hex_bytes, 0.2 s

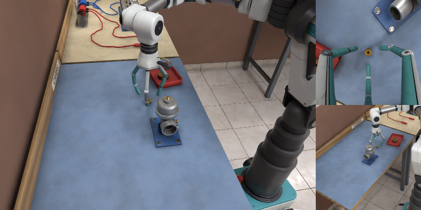R -15 611 753, 0 100 0, -90 0 -44, 74, tips 0 -43 199, 38 22 199, -38 22 199. Camera 647, 3 66 75, 100 -4 0

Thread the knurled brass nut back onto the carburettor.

800800800800800800932800800800800800800800800800
